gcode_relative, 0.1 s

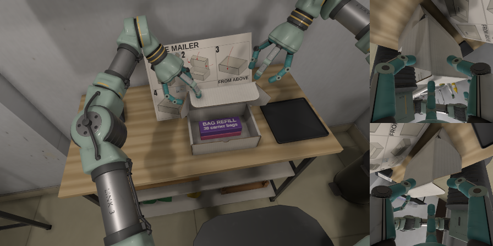R 585 -139 263, -17 52 -84, -96 -29 1, 70, tips 0 -43 146, 37 21 147, -37 21 146. L 590 88 219, -22 -49 -84, 93 -38 -2, 69, tips 0 43 147, 37 -21 147, -37 -21 146. Base. Camera 118 131 695, 60 -2 -80, -14 -99 -8

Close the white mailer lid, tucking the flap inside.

T1 G91 G1 X-2.1 Y0.4 Z-4.0 A-0.9 B-1.8 C1.3 S70.0
T2 G91 G1 X0.0 Y0.0 Z0.0 A0.0 B0.0 C0.0 S65.6
